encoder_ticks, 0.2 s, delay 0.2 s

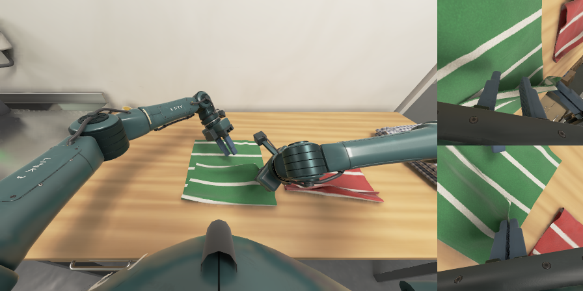R joints 97 47 -109 137 -131 76 49, 403 -139 898, 53 6 -84, 66 -66 37, 2. L joints 82 7 -92 47 -53 81 -1, 511 -43 876, -39 -52 -76, -44 -62 65, 30. Torso joints 349. Base. Head 0 43. Camera 112 0 1282, 73 0 -68, 0 -100 0
3151,2584,802,3612,559,2908,2602,2,2976,2123,998,2587,1444,2974,2039,30,349,0,0,2048,2049,2538

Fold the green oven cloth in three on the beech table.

3157,2552,797,3594,566,2937,2609,0,2976,2118,1000,2565,1446,2987,2025,30,348,0,0,2048,2049,2538
